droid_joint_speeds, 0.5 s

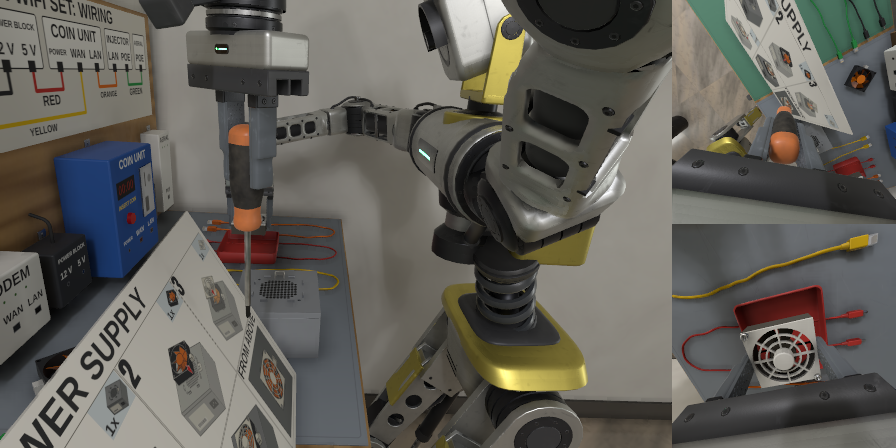R joints 92 68 -101 97 -90 81 -64, 436 -369 85, 0 0 -100, 100 5 0, 79. L joints 151 52 -120 112 -49 97 102, 335 225 353, -1 -2 -100, 76 -65 0, 29. Torso joints 388. Base. Camera 263 622 447, -4 -94 -34, -100 2 6

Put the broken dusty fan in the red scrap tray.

[-0.03, -0.01, -0.01, -0.04, -0.01, -0.04, -0.04, 0.37, 0.00, 0.00, 0.00, 0.00, 0.00, 0.00, 0.00, 1.00, 0.000, 0.000, 0.000, 0.000]
